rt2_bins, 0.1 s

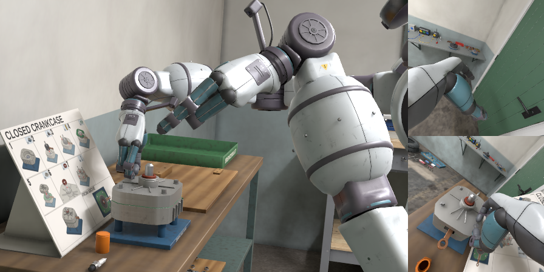R 791 30 983, 1 0 -100, -9 100 0, 10, tips 25 37 134, 27 80 136, 8 55 93. L 532 589 1232, 79 5 -61, 9 -100 4, 68, tips 21 2 153, 21 -118 155, 9 -54 93. Base. Camera 272 1553 1380, 21 -96 -17, -97 -23 7

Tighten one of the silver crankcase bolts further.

0 128 128 128 129 128 138 234 128 128 128 128 128 128 128 128 128 128 128 128 128 128 128 110 128 128 128 128 128 128 128 128 128 128 128 128
